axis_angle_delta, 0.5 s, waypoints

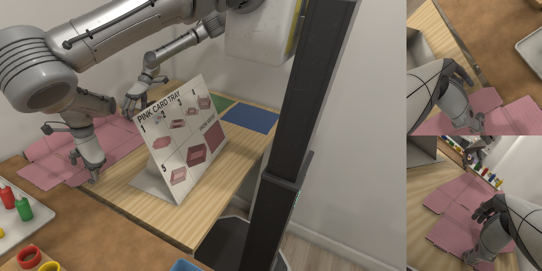R 571 -2 31, -1 18 -98, -5 98 18, 71, tips 12 8 134, 25 95 136, 7 95 136, -11 93 131. L 438 394 40, 52 2 -86, 86 4 52, 40, tips 13 -12 129, 16 -90 131, 7 -47 80, -11 -44 71. Base. Camera -196 785 630, 40 -74 -54, -86 -51 7

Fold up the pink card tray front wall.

right position: 0.2 -1.3 -0.1; rotation: -0.69 -0.38 0.62 0.9; gripper: 5.1; thumb: 0.2 1.0 0.0; index: 0.0 -1.0 0.0; middle: 0.0 -1.1 0.0; ring: 0.0 -1.0 0.0
left position: -0.4 2.6 0.0; rotation: -0.03 -0.55 -0.83 1.8; gripper: 4.2; thumb: 0.0 0.1 0.1; index: 0.0 -0.1 0.1; middle: 0.0 0.0 0.0; ring: 0.0 0.0 0.0
